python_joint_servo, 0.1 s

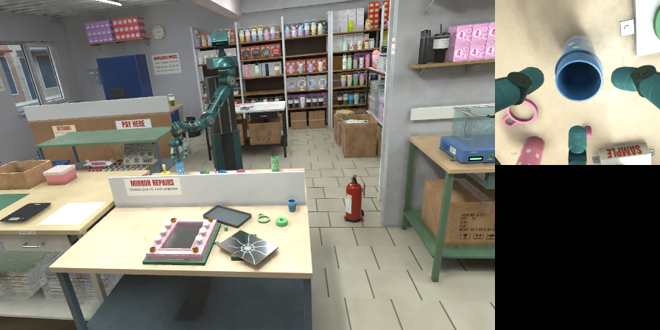R joints 67 39 61 -41 -103 -90, 212 -483 158, 0 0 -100, 97 26 0, 68, tips 0 -42 153, 36 21 152, -37 21 152. Torso joints 839. Base. Camera 2325 -854 827, -86 37 -35, 42 90 -9
arm.servo_j([1.163, 0.680, 1.059, -0.713, -1.793, -1.568])
arm.gripper.move(0.068)
arm.move_thumb(0.000, -0.042, 0.153)
arm.move_index(0.036, 0.021, 0.152)
arm.move_middle(-0.037, 0.021, 0.152)
torso.move(0.839)
base.move(0.000, 0.000, 0.000)

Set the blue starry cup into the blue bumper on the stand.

arm.servo_j([1.160, 0.678, 1.010, -0.707, -1.754, -1.534])
arm.move_thumb(0.000, -0.042, 0.152)
